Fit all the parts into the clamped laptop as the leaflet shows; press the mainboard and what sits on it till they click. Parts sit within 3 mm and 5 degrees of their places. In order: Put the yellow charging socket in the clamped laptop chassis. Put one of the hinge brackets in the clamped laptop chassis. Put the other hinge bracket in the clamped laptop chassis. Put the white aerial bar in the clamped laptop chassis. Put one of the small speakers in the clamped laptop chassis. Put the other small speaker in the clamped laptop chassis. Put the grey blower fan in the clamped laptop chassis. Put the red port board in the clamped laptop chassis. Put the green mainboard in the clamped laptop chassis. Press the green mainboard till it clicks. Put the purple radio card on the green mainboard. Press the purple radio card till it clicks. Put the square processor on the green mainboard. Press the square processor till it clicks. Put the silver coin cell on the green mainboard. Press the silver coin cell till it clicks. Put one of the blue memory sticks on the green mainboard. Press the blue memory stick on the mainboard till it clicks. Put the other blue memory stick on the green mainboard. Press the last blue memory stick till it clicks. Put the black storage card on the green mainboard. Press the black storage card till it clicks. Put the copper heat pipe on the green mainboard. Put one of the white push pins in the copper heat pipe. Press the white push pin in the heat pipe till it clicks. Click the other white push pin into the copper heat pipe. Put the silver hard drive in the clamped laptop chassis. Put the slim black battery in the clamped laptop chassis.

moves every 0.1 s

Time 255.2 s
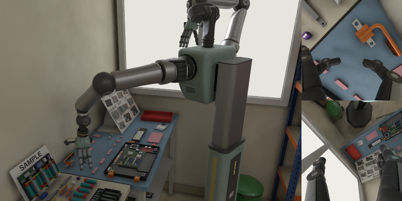C519 R565544653500600500429500430126t500425645i523574647m500574647r477574647e641486656 L403687543486599493455500589047t500534629i523400632m500468630r477399631e452568504

L467497497497514503500r500498498
L474498497497511503500e497506510
L482501498498508502500e498507508
L489503498499504501500e497506509
L495502500e498502507
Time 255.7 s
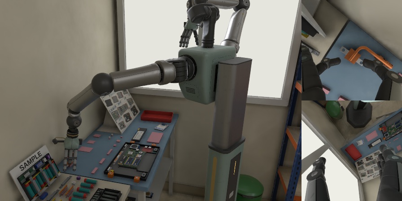C519 R565544653500600500429500430126t500425645i523574647m500574647r477574647e642486655 L389687541481598492472503596047t500534629i523400632m500468630r477397629e449571510

L499500500500500501500
hold
hold
hold
hold
